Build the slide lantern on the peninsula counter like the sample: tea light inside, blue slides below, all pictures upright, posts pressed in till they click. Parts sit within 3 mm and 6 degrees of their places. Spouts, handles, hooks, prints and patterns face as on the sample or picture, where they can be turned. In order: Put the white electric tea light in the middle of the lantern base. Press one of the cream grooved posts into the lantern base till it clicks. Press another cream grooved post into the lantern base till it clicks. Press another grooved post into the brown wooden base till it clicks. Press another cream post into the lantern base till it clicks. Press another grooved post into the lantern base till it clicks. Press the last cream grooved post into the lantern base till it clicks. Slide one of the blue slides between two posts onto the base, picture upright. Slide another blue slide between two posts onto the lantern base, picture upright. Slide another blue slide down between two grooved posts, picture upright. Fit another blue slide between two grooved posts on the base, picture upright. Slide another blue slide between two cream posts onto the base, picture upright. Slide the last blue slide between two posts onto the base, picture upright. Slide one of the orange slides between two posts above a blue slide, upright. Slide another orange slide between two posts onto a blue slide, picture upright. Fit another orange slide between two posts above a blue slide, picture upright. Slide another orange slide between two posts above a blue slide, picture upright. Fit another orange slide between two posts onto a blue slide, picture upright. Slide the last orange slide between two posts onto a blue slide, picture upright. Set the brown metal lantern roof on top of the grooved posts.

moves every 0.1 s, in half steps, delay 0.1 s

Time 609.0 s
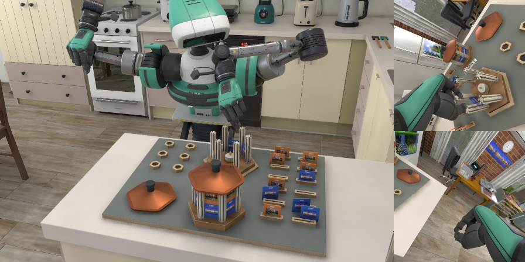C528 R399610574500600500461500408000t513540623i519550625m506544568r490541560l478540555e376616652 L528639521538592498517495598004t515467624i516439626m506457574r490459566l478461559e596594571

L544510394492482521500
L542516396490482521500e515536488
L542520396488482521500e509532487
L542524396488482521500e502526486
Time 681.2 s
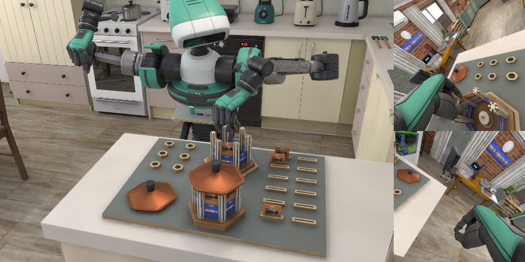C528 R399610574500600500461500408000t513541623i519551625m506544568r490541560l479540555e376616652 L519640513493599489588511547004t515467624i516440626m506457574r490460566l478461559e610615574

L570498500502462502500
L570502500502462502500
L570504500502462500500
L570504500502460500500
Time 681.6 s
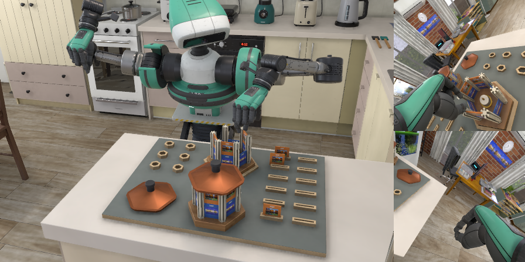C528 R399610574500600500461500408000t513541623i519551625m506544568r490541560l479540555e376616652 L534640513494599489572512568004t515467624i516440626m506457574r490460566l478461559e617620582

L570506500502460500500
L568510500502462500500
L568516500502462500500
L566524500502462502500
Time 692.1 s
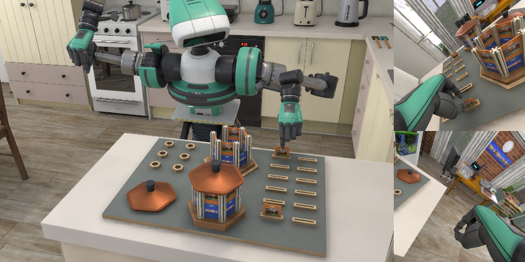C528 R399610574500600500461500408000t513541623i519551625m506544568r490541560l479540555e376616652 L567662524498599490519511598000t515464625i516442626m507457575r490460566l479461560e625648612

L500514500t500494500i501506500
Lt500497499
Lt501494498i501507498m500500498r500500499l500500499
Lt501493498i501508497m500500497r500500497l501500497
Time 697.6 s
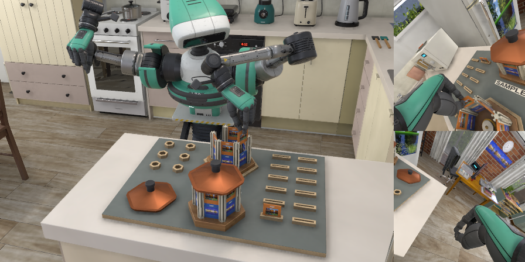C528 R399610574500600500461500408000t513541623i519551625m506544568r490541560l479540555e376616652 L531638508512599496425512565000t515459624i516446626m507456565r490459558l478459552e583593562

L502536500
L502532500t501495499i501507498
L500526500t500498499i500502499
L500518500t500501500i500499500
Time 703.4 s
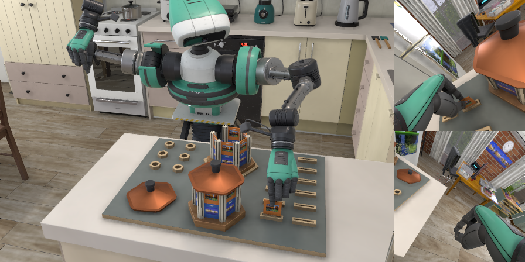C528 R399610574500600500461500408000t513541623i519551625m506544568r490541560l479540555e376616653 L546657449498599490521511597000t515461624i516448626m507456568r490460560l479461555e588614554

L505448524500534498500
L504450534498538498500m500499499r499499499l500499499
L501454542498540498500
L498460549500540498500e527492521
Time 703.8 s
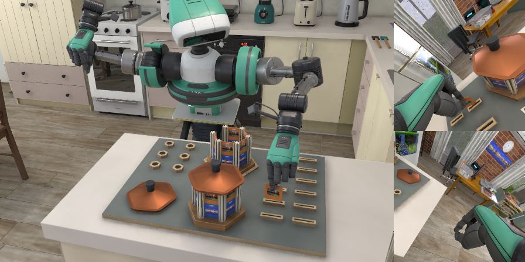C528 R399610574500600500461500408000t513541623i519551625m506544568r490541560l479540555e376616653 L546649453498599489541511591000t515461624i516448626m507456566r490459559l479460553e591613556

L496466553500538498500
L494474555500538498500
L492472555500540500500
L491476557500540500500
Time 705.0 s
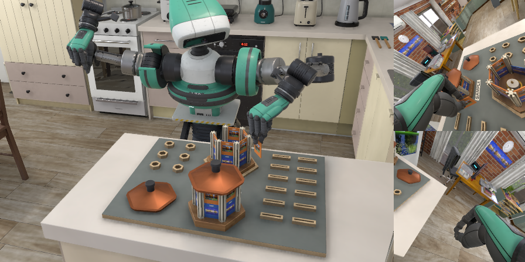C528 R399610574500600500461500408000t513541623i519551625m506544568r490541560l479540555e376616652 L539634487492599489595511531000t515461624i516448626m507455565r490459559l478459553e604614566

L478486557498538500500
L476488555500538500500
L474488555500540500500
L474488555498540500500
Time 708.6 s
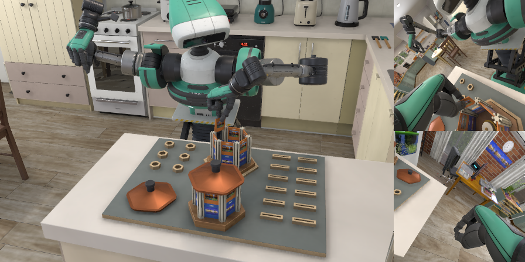C528 R399610574500600500461500408000t513541624i519551625m506544568r490541560l479540555e376616652 L515637526489599502575510434000t515461624i516448626m507455565r490459559l478459553e596613560

L496510496
hold
hold
hold
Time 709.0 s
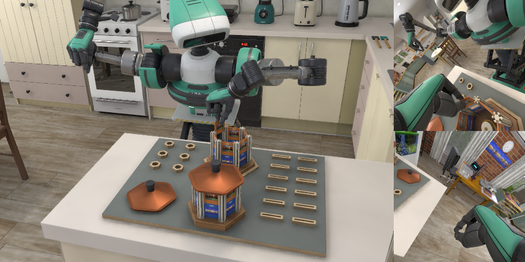C528 R399610574500600500461500408000t513541624i519551625m506544568r490541560l479540555e376616652 L515638526489599502575510435000t515461624i516448626m507455565r490459559l478459553e595613559

L500514500
L500528500e502498502
L500536500500500498500
L502530500t501494498i501505498
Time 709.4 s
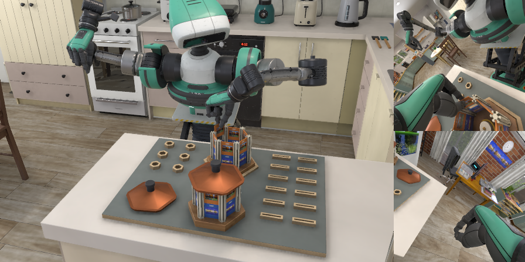C528 R399610574500600500461500408000t513541624i519551625m506544568r490541560l479540555e376616652 L515643526490599502575509435000t515461624i516448626m507455565r490459559l478459553e596613560

L502526500t500498500i500502500
L500518500t500501500i500499500
Lt500502500i500499500
Lt500502500i500498500
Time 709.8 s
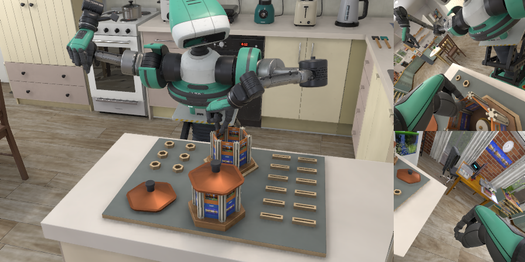C528 R399610574500600500461500408000t513541624i519551625m506544568r490541560l479540555e376616652 L515647526490599502575509434000t515462625i516446626m507455565r490459559l478459553e596614560

Lt500502500
Lt500505500i499493500m500500501r500500501l500500501
Lt500504500m500499503r500501503l501502503
Lt500502500m500501507r501502503
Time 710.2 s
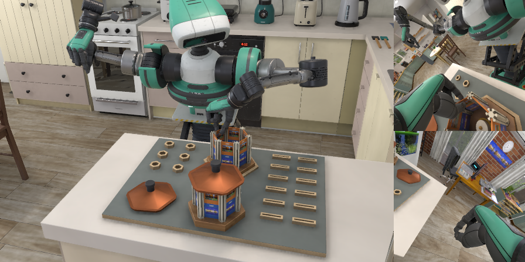C528 R399610574500600500461500408000t513541624i519551625m506544568r490541560l479540555e376616652 L515647526490599502575509435004t515467625i516441626m507455567r490459560l478460554e596614560

Rt501502499 Lr500502503l501501503
R505500491 L500488500r500500502l500501502
R515500476500498500500 L500470500i500501500m499500502r500500502l500500502
R529506454500496500500 L502456500500496500500m499500502r500500502l500500502
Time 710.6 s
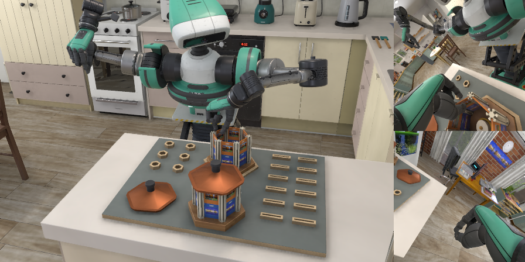C528 R400610573500600500461500408000t513541623i519551625m506544568r490541560l479540555e376616652 L515645526490599502575509435005t515467625i515439626m507456572r490461563l479461557e596614560

R543516433500492500500 L508456501500486500500r500500502
R551528416500490500500 L516460502500476498500m500500501l500500502
R556534411500490500500 L527460503500468498500r500499501
R556536411498490500500 L534458502500464498500r500499501
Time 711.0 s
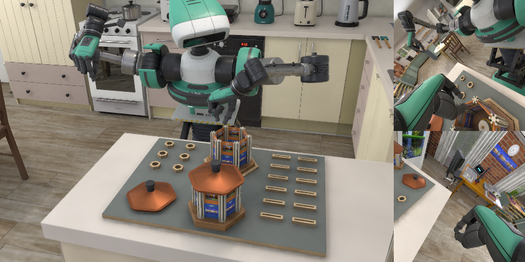C528 R408614559500600501466501406000t513541623i519551625m506544568r490541560l479540555e377612643 L517637526491600500582508443004t515467625i516440626m506456574r490461565l478461559e598612562

R556538411498490500500e517478438 L539460504500462498500
R556538411498490500500e521480435 L541462503500460496500
R556538411498492500500e526482429 L541464505502460496500
R554538409498492500500t501503499e528488428 L543464505502462498500
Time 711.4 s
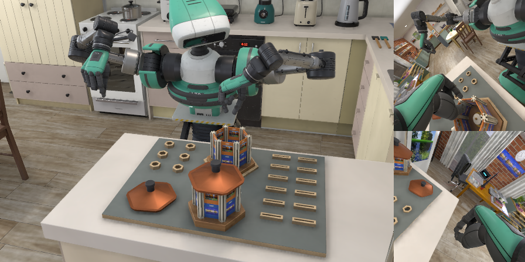C528 R420621541499600501473501404000t513541623i519551625m506544568r490541560l479540555e380607630 L525629526492600498594507468004t515467625i516440626m506456574r490460566l478461560e605611569

R554538409498490498500e532490428 L545464503500462498500
R554540411500490498500e536494427 L545466503500462496500
R554538411498490500500 L543466505502462496500
R554540411498490500500 L543468505502462496500
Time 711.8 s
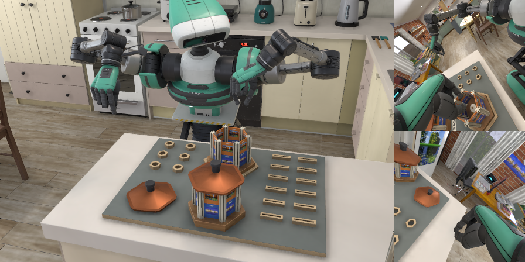C528 R431629523500600501479501402000t513541623i519551625m506544568r490541560l479540555e387605615 L534622527495600497600505495004t515467625i516440626m506456574r490460566l478461560e611613576

R554542409498490500500 L545468503502460498500
R554542411498490500500 L545468503502460498500
R554542411498490500500 L545468505502462496500
R554540411498490500500t501500500i500499500r500500501l500500501 L547468505502462496500
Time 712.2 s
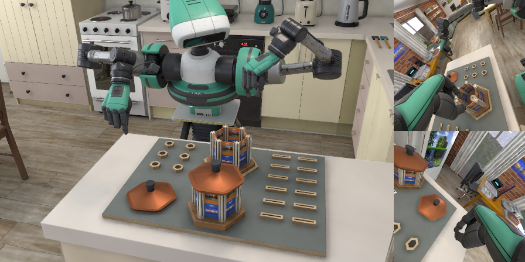C528 R443639503499600501487501401000t513541623i519551625m506544568r490541560l479540555e400607597 L544615528497600497597503526004t515467625i516440626m506456574r490460566l478461560e616615582

R554542411498492498500t501490501i499509502m500500502r500500502l500500502 L547468503502462498500
R554544411498492498500t501479501i498521501m500500505r500498503 L545468503502462498500
R552546413498490500500t501478501i497525500m500500505r500498503l500500502 L545470503502462496500
R547548420498490500500i498518498r500500502 L543472503502464496500
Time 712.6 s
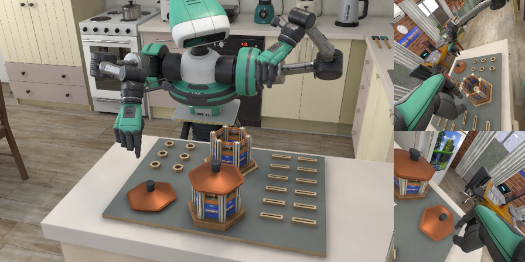C528 R454648485500600501494501400018t514523624i517569627m506544573r491539563l478540557e416612583 L553609529500600498586502551004t515467625i516440626m506456574r490460566l478461560e618616586

R539548433498492500500i499508499r500500502l500500502 L539478504502470498500
R527544455t500499499i499501499m500500501r500501501 L527490503502480500500
R513534476496498500500r500501502l501499502 L516504502500490498500
R501520492 L506510503
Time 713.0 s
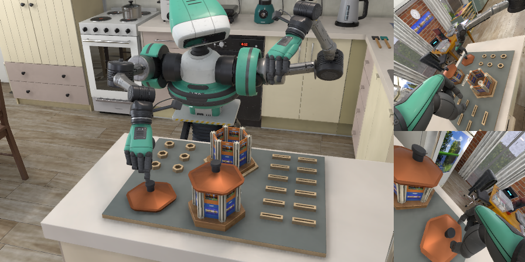C528 R460657475499600501498501400027t514518624i516576626m506544574r491540565l479540559e428617577 L559607529500600499577501564004t515467625i516440626m506456574r490460566l478461560e619617587

Rt501500501 L500506502
R498500502500500500500
L500500500
hold
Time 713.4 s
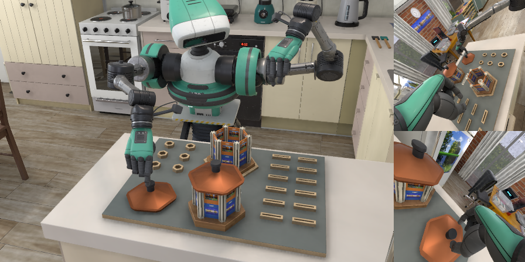C528 R460658475500600500498500400027t515518625i515576625m506544574r491540566l479539560e428618577 L560608529501600498577500564004t515467625i516440626m506456574r490460566l478461560e619618587

hold
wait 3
R500518500
R500536502t500504500i499497500
R500546502t500506500i499495500
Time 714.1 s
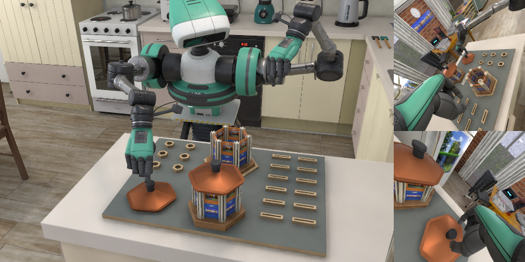C528 R460660475499600500498500400027t515518625i515576625m506544574r491540566l479539560e427619577 L560608530501600498577500564004t515467625i516440626m506456574r490460566l478461560e619618587

R500536502t500506500i500495500
R500522500t500506500i500495500
Rt500505500i500495500
Rt500505500i500495500
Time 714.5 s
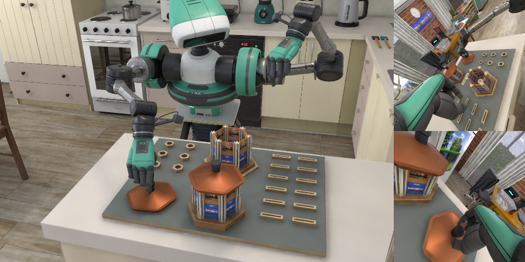C528 R460666475500600500498500400018t515524625i515571625m506544574r491540566l479539560e426621577 L560608529501600498577500564004t515467625i516440626m506456574r490460566l478461560e619618587

Rt500506500i500494500
Rt500506500i500494500
Rt500500499i500494500
Rt500506498i501494498r500500499
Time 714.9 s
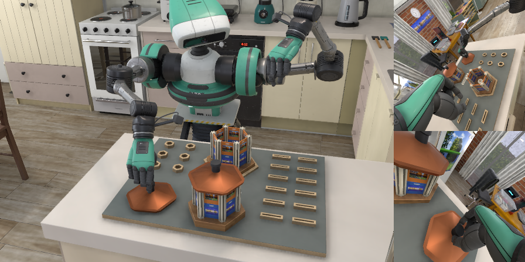C528 R460666475500600500498500400010t515530625i515565626m506544574r491540566l479539560e426621577 L560608530501600498577500564004t515467625i516440626m506456574r490460566l478461560e619618587

Rt501514496i502488496m500500497r499500497l500500498
Rt502522493i503483493l500500497
R500486502t502522493i503482494m500500497r500500497 L508494501500496500500
R502464504i503481493m500500497r500500497l501500497 L522484499500492500500
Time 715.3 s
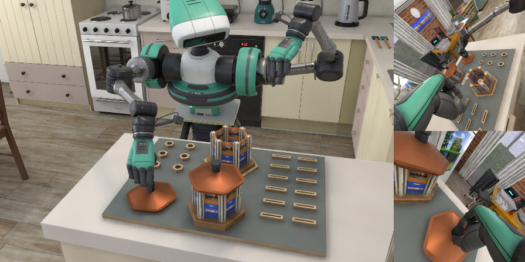C528 R460666475499600500498500400008t515531624i515563625m506544572r490540564l479539558e426621577 L560608529501600498577500564004t515467625i516440626m506456574r490460566l478461560e619618587

R513438511500502500500m500500497r500500497 L548478498500486502500
R531416521500504500500m500500497r500500497l501501498 L574480497500478500500
R552412534500504500500m500500497r500500497l500500498 L596488497500472500500
R568420545500504500500 L602492498500470500500
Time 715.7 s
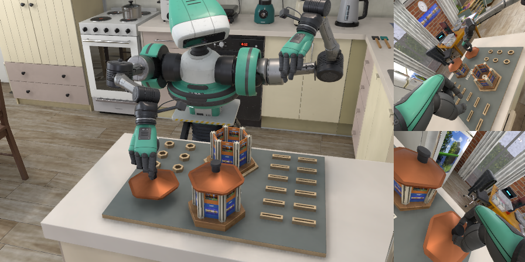C528 R464654478500600500496500400007t515532624i515563625m506544568r490540560l479540555e427617578 L571604529501600499569500572004t515467625i516440626m506456574r490460566l478461560e620619589

R576436552500504500500m500500497r500501497l500500498 L598496497502472500500
R581446555500504500500 L584500496502474498500
R585454557500504500500m500500497l500501498 L562508497500482498500
R587456558502504500500 L534516500500490498500
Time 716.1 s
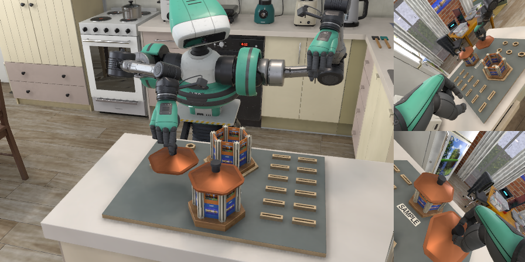C528 R479641488500600500493500400007t515532624i515563625m507544565r490541557l479540552e430608580 L589604528500600500554500584004t515467625i516440626m506456574r490460566l478461560e622623592

R587460558502504500500t502519493m500501498r499501499l500501499 L514518500
R587462558500504500500e543462507 L502510502
R587466558500504500500
R589468560500504500500r500502499l500501500
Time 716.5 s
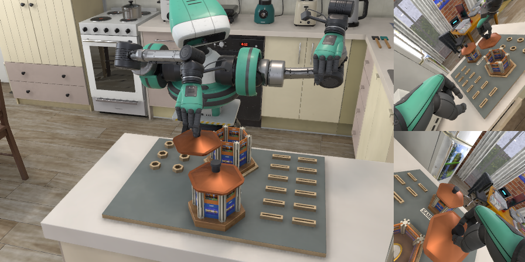C528 R499633501500600500490500401008t515532624i515563625m507545563r490542556l478541551e439599582 L592607528501600500552500585004t515467625i516440626m506456574r490460566l478461560e623626593

R590474562502504500500
R592480562502504500500
R581496553500504500500
R563520541500504500500
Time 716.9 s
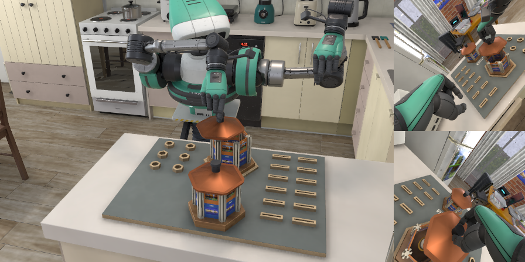C528 R516629512500600500487500401008t515532624i515563625m507545563r490543556l478542551e447596583 L592607528501600500552500585004t515467625i516440626m506456574r490460566l478461560e623626593

R537532526
R516532512
R502520502
R498508500
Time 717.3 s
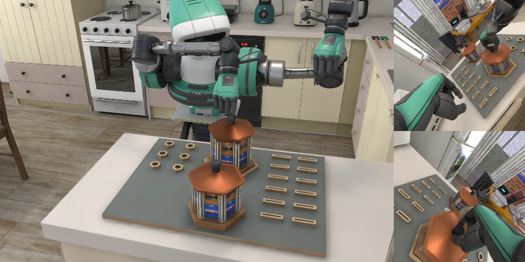C528 R523635516499600500486500401008t515532624i515563625m507545563r490543556l478542551e452596583 L592607528501600500552500585004t515467625i516440626m506456574r490460566l478461560e623626593

hold
hold
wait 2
R500500502498500500500
R501500506494500501500
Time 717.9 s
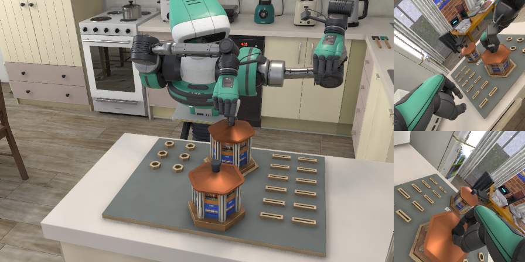C528 R522636516500600500486500401008t515532624i515563625m507545563r490543556l478542551e451597583 L592607528501600500552500585004t515467625i516440626m506456574r490460566l478461560e623626593

R501502508492500501500
R501504506
R500506502
R500508500
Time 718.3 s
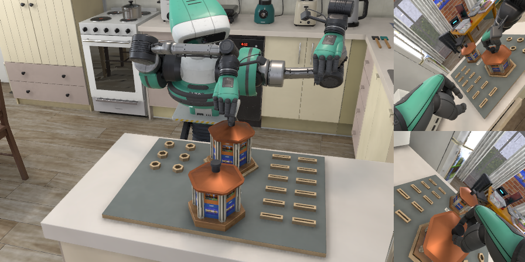C528 R523637517499600496486496401008t515532624i515563625m507545563r490543556l478542551e450596583 L592607528501600500552500585004t515467625i516440626m506456574r490460566l478461560e623626593

R500508500
R498508502
R498506502
hold
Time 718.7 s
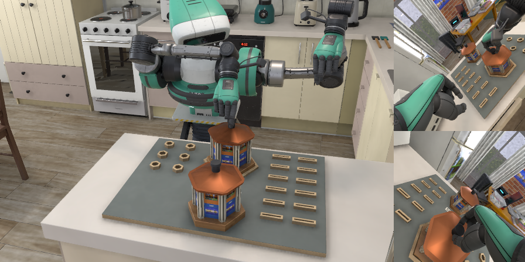C528 R523638517499600496486496401008t515532624i515564625m507545563r490543556l478542551e450597583 L592607528501600500552500585004t515467625i516440626m506456574r490460566l478461560e623626593

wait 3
R502500502t501514496i503485495
R502502502t500505499i501495499
R500500502t500499500i500501500
Rt500499500
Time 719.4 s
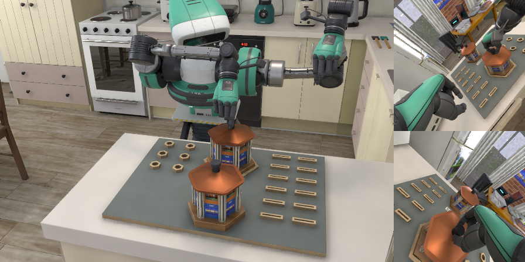C528 R522639517499600496486496401009t515532624i515565626m507545563r490543556l478542551e450597583 L592607528501600500552500585004t515467625i516440626m506456574r490460566l478461560e623626593

R500500500t500498500i500501500
R500498500t500497500i500501500
R500480500t500494500i500505500m500499502r500499501l500499501
R498458502t500497500i500502500m500499504r500499502
R487442508t500493500i500506499m500500506r500497503l501497503
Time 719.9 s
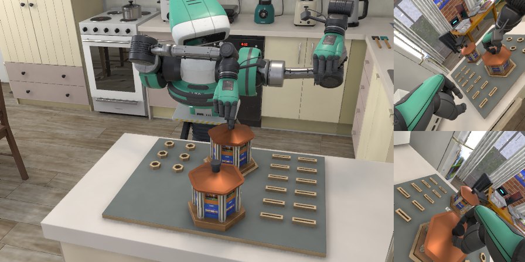C528 R523638517499600496486496401014t515528624i515568626m507545563r490543556l478542551e450596583 L592607528501600500552500585004t515467625i516440626m506456574r490460566l478461560e623626593

R474438515t500489500i500510499m500500506r500498505l501497504
R451438526t500484500i500515500m500500506l501499505
R434440536t500482500i500516500m500499505
R420442541t500483500i500515500r500500502l500501503
